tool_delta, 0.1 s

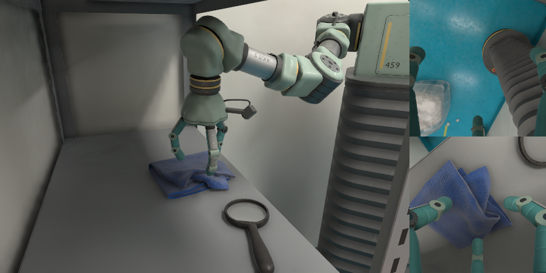R -5 254 567, -3 99 11, -66 6 -75, 78, tips 0 -47 147, 41 23 147, -41 23 147. L 564 124 475, 0 100 0, -90 0 44, 142, tips 0 82 147, 71 -41 147, -71 -41 147. Camera 1275, 0 34 94, 100 0 0

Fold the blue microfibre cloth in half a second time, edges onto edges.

R498503506506490500478t500512500i490494500m511494500 L500500500
